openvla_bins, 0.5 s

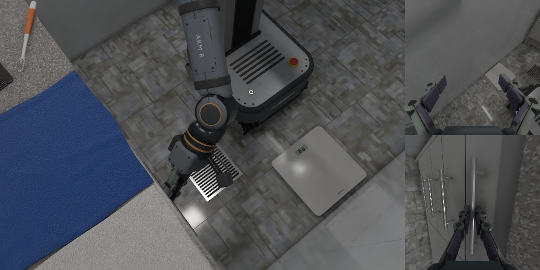R -76 134 721, -45 79 42, -56 12 -82, 11. L 656 -402 760, 19 92 34, -96 11 24, 106. Camera 1459, -3 -37 -93

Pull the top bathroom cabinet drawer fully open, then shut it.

129 128 127 129 129 128 69 128 128 127 128 128 128 255
